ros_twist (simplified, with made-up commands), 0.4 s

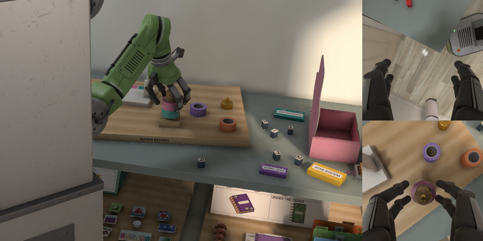R 206 -564 919, 11 -32 -94, -95 -32 0, 55, tips 19 -35 147, 18 36 147, -18 35 147, -18 -35 147. L 527 -25 986, 5 -12 -99, -93 35 -9, 126, tips 18 74 147, 18 -74 147, -18 -74 147, -18 74 147. Base. Camera -1071 347 1707, 70 -53 -48, -57 -82 6

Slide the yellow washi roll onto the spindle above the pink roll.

right_twist: {linear: {x: 0.002, y: 0.001, z: 0.084}, angular: {x: 0.00, y: 0.00, z: 0.04}}
right_gripper: {position: 0.061}
right_thumb: {thumb_x: 0.000, thumb_y: -0.007, thumb_z: 0.000}
right_index: {index_x: 0.000, index_y: 0.008, index_z: 0.000}
right_middle: {middle_x: 0.000, middle_y: 0.008, middle_z: 0.000}
right_ring: {ring_x: 0.000, ring_y: -0.009, ring_z: 0.000}
left_twist: {linear: {x: 0.000, y: 0.000, z: 0.000}, angular: {x: 0.00, y: 0.00, z: 0.00}}
left_gripper: {position: 0.126}
left_thumb: {thumb_x: 0.000, thumb_y: 0.000, thumb_z: 0.000}
left_index: {index_x: 0.000, index_y: 0.000, index_z: 0.000}
left_middle: {middle_x: 0.000, middle_y: 0.000, middle_z: 0.000}
left_ring: {ring_x: 0.000, ring_y: 0.000, ring_z: 0.000}
cmd_vel: {linear: {x: 0.000, y: 0.000}, angular: {z: 0.000}}
